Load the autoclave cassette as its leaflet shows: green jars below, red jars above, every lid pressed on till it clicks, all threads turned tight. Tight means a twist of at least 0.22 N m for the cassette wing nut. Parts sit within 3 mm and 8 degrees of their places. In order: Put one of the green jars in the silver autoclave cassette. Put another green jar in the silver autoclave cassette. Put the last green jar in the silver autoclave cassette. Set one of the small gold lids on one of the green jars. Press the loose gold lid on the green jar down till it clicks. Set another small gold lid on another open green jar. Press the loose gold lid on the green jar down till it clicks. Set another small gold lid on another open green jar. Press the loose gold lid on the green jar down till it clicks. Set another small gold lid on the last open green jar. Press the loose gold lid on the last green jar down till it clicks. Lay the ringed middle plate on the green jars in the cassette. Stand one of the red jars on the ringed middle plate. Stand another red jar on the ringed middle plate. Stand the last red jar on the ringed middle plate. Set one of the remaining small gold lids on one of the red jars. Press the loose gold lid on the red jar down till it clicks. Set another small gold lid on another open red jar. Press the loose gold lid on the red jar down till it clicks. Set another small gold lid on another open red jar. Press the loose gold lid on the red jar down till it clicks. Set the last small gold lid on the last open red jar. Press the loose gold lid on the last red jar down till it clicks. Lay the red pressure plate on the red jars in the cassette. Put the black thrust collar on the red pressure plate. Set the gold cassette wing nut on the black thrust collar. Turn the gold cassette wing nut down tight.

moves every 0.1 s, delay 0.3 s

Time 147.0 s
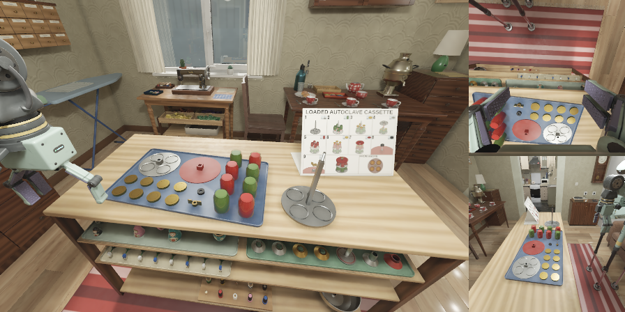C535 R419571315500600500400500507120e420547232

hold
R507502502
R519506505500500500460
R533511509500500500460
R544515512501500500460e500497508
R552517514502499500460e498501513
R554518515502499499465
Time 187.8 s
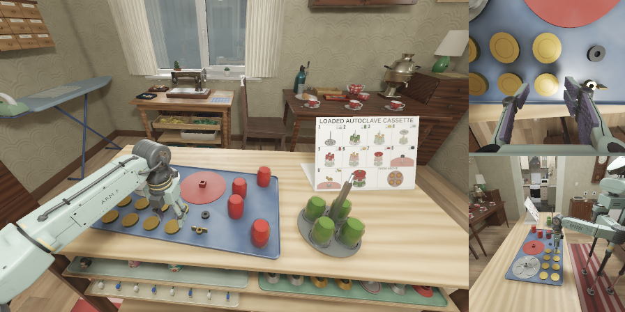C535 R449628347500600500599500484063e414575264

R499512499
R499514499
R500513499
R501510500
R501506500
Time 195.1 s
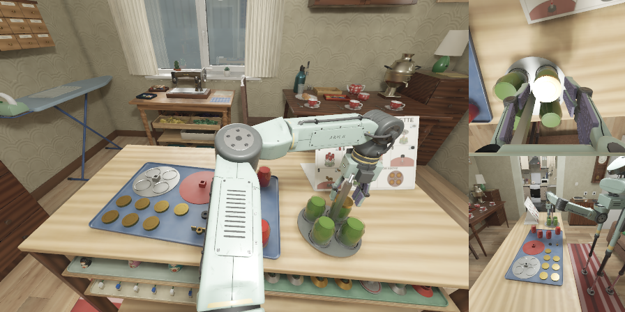C535 R589612355500600500599500484061e502555332

R500499500
R500499500500500500469
hold
R500500500
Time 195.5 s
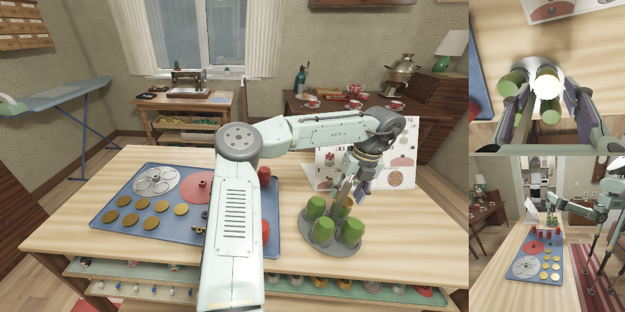C535 R589610355500600500599500484061e502554332

hold
hold
hold
hold
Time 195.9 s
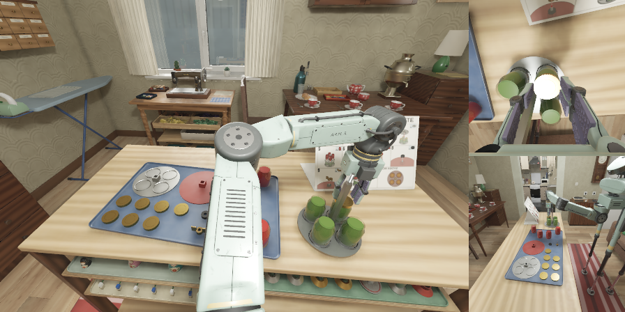C535 R589610355500600500599500484039e502554332

hold
R500503500
R501506500
R501509500
R501510500
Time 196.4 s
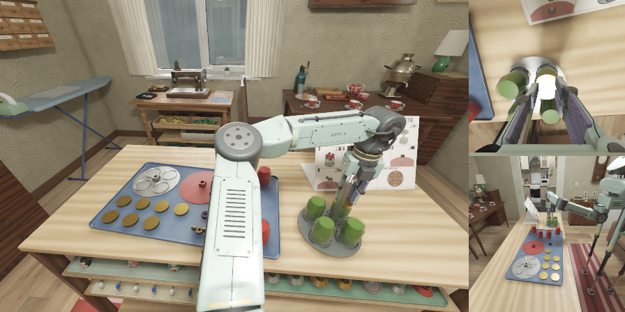C535 R589610355500600500599500484030e502554332

R501515501
R501518501e498505501
R501518501
hold
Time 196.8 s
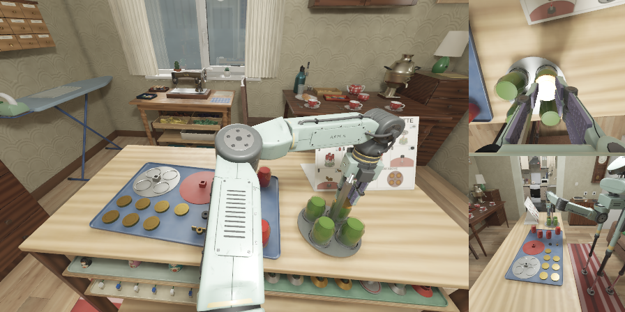C535 R590612356500600500599500484030e503556333

hold
R500504500
R498488500
R495468501e497484494
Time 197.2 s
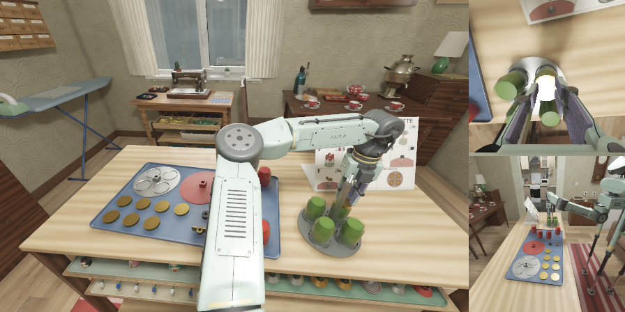C535 R590612356500600500599500484031e503555333

R491454503500500499533e495478492
R480462508e487482493
R469477513500499500500
R454487513500497501500
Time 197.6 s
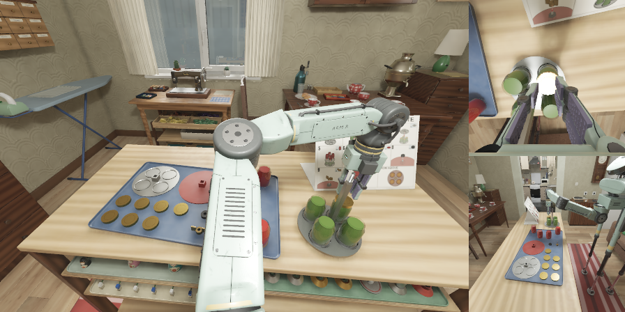C535 R588599356500600500599500484032e501549330

R444493510500495501500e452496492
R438500506500494500500e445497488
R436504503500494500500e444499484
R435507501499494501500e445503481
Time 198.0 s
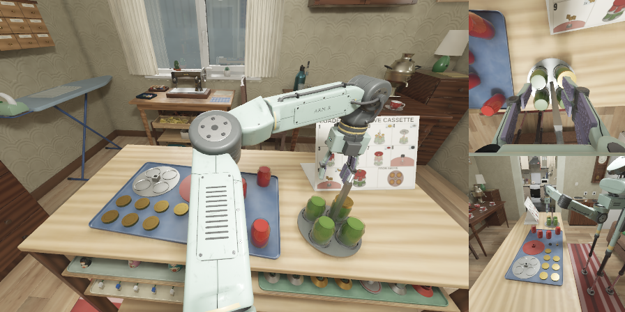C535 R569593361500600500599500488063e486546327

R436508499499493501500e448504478
R436511497499492500500e448506474
R435512496499492500500e450508471
R436513496499493501500e455509470
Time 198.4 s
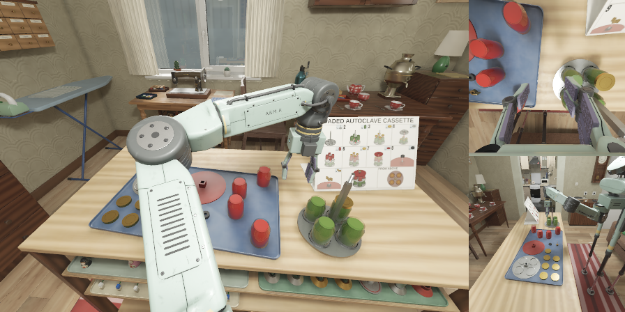C535 R542595361500600501600500497063e462547319

R437514495500493501500e459509468
R438514494500492501500e461510465
R437515493499492501500e463512464
R437516493499492500500e467513463
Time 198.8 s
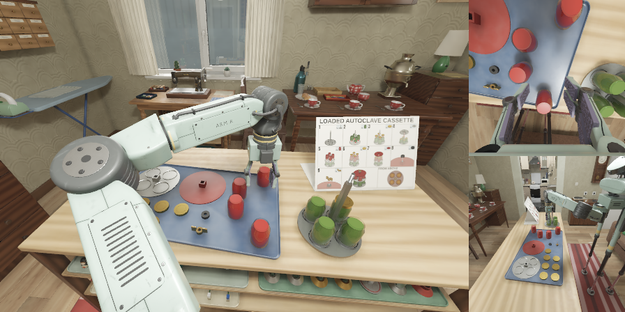C535 R514600359501600501600499508063e442551305

R438517494500492500500e470513462
R438518493500492501500e474513462
R439518493499493501500e478513464
R439518493499494501500e481514465
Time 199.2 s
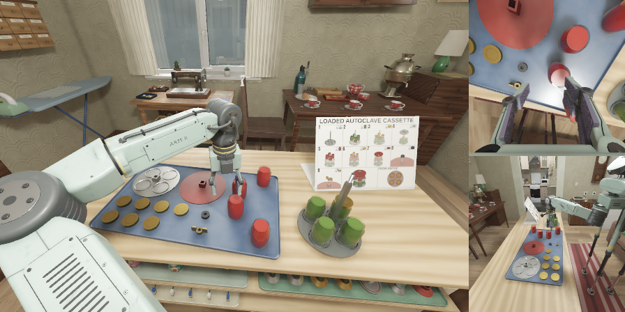C535 R487607356501600500598499520063e427556289

R440519493500494500500e484514467
R441520493500494501500e487513470
R439521493500495501500e489514472
R443522494500497501500e491514475
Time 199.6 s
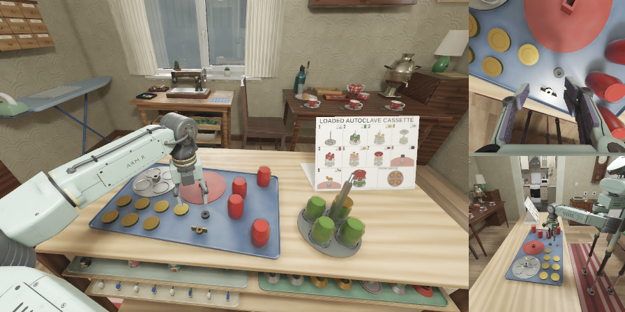C535 R461615353501600500595499530063e418563273

R449521495e493514479
R461516496e496509487
R476511498e498505492
R488505499
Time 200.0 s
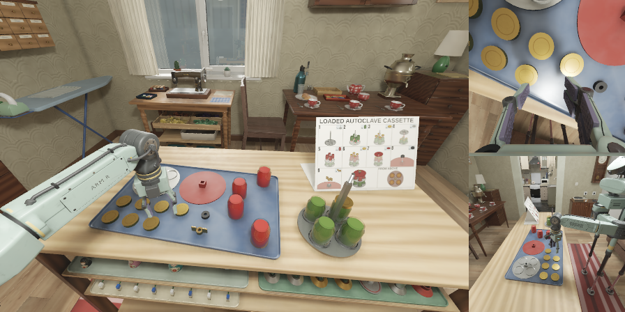C535 R436625350500600500594500535063e414569262

R496501500
hold
hold
R501507500
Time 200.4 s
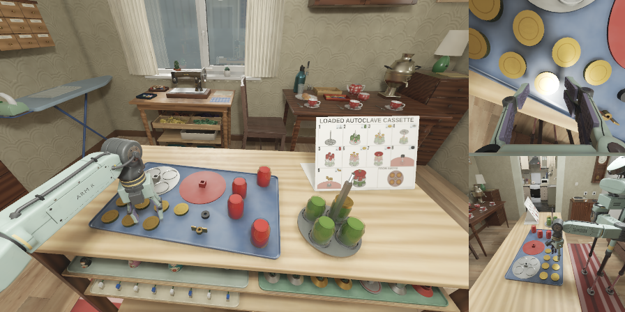C535 R429627349500600500594500535063e414570260

R502513501
R501515501
R500514500
R500510499
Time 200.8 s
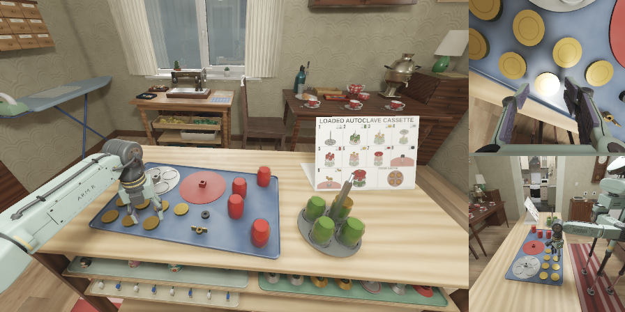C535 R429630349500600500594500535063e413572261

R500506500
R500503500
hold
R500500500500499500460
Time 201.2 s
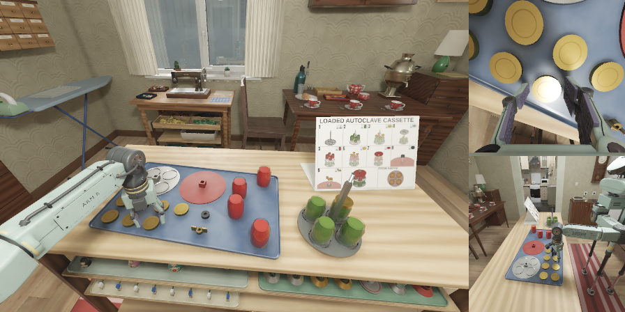C535 R429634349500600500594500535063e413574261

R500500500500499500460
R500500500500500500460
R500500500500500500460
R500500500500500500460
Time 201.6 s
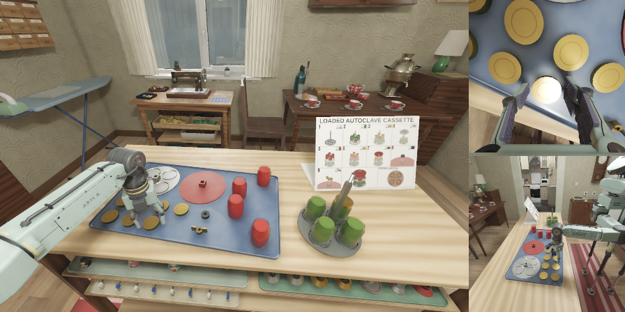C535 R429635349500600500594500535058e413575261

R500500500500500500490
R500500500500500500490
R500500500500500500490
hold
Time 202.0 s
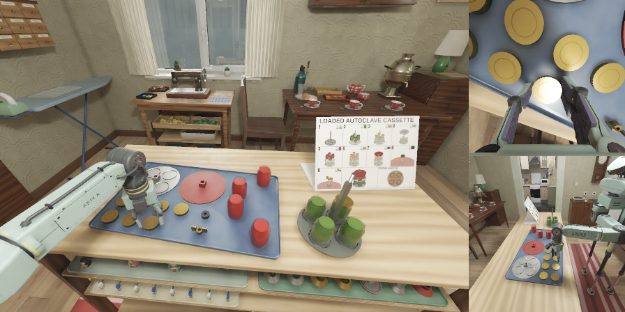C535 R429635349500600500594500535052e413575261

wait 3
R501488500e501492501
R502476500e502484501
R511469499
R522469498
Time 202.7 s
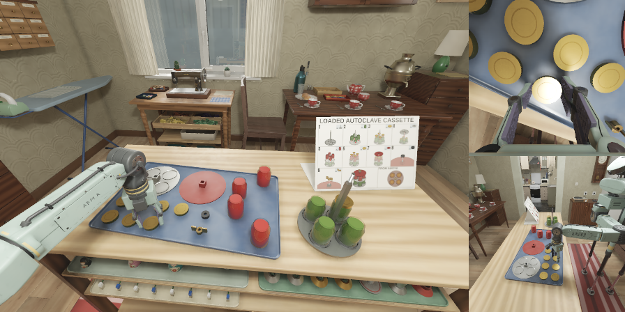C535 R429633349500600500594500535051e413573260

R537471496500496500500e504482505
R548473495500491499500e505480507
R555477494500487499500e507480512
R557482494499485499500e508482516
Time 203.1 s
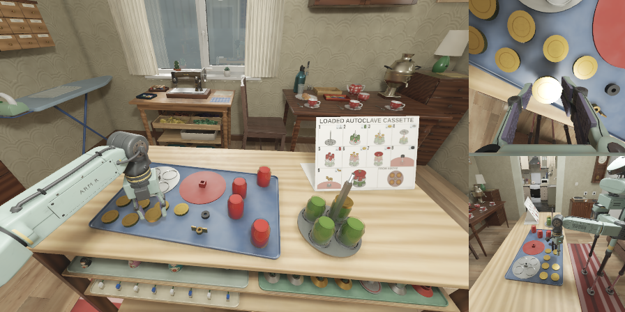C535 R439620348499600500593500537051e415566261

R558485494499484499500e510481519
R559487494500483499500e512480521
R559489494500482500500e514480524
R559491494500481499500e514490529
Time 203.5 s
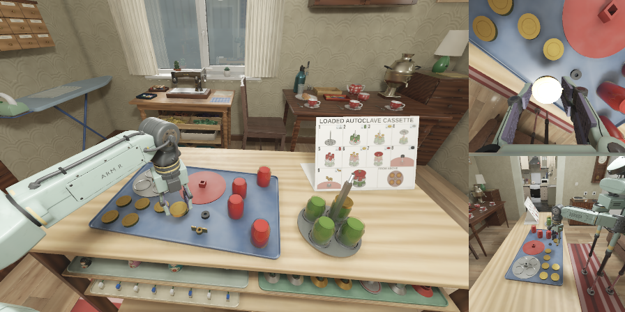C535 R463611346500600500583500556051e418557268

R561493494500480499500e515497535
R559495494500480499500e517503539
R559496494500480499500e521500540
R559497493500480499500e525501541
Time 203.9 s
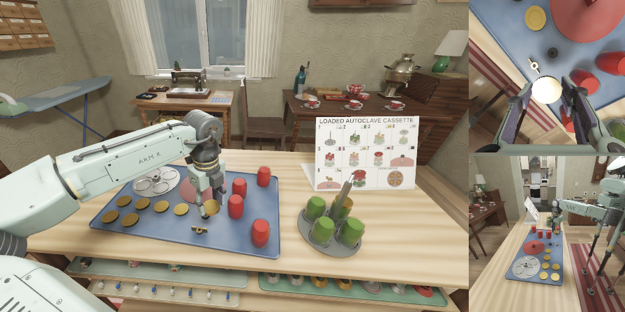C535 R489607343500600500564500577051e424552280

R560497494500481500500e530500543
R560497494500481499500e536496541
R560496494500482499500e539498540
R560496493500483499500e541500538
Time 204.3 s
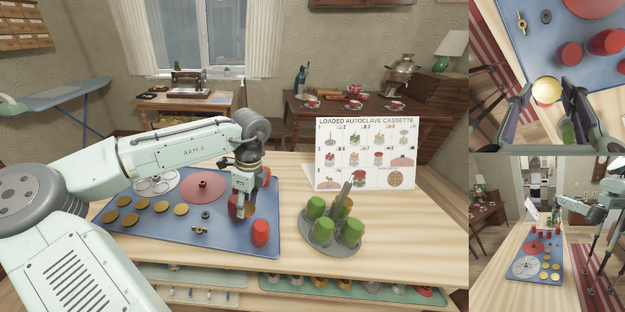C535 R515606341499600500539500592051e436551299

R561496493500485499500e545505538
R561496494500486499500e550501534
R558497494500490499500e551495526
R551497495500494499500e546499521
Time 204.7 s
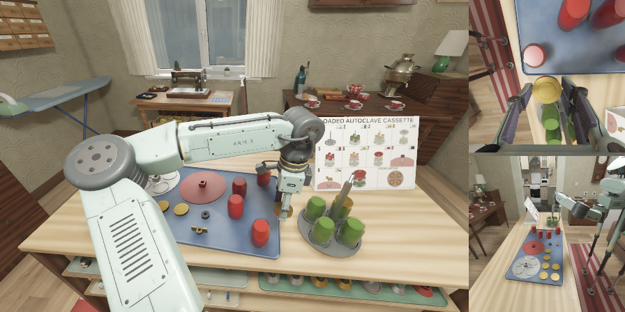C535 R541604338500600500514500599051e454551316

R539497496e536509518
R527498498e525509512
R513500499501500500500e512503505
hold
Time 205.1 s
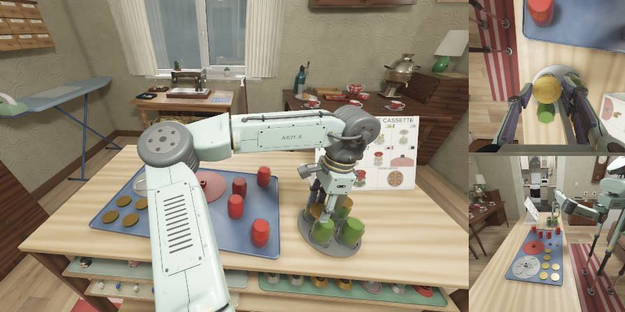C535 R563602335500600499504501600051e474551326

hold
hold
hold
hold
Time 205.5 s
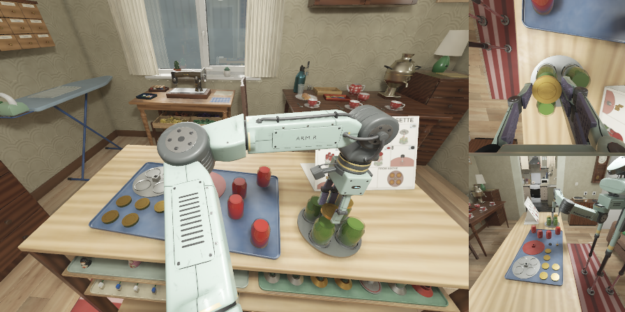C535 R567602335500600500503500600051e478552328

R500508500
R500516500
R500518500
R500516500
R500513500
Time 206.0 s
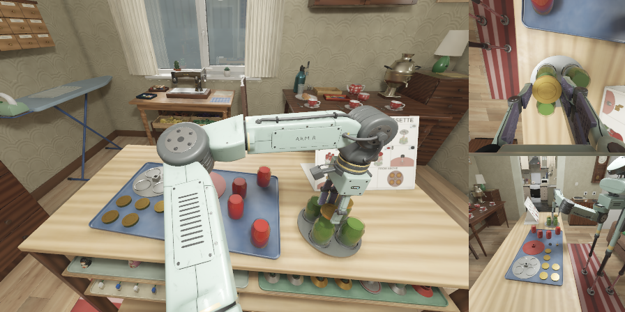C535 R567605335500600500503500600051e477554328

R500510500
R500507500
R500504500
R500502500
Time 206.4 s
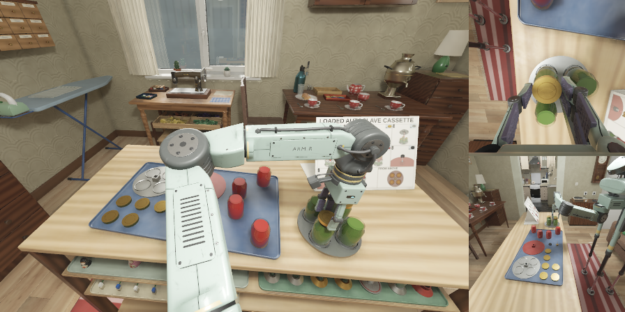C535 R567611335500600500504500600051e477557329

hold
R500500500
hold
R500499500500500500510
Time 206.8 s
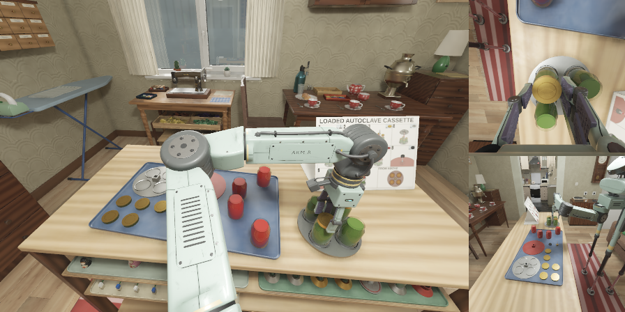C535 R567613335500600500504500600051e477558329

hold
R500500500
hold
R500500500
R500497500
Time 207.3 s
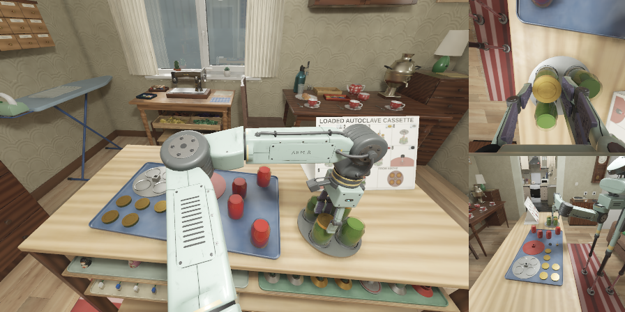C535 R567613335500600500504500600061e477558329

R500494500
R500493500e499494498
R500494500
hold
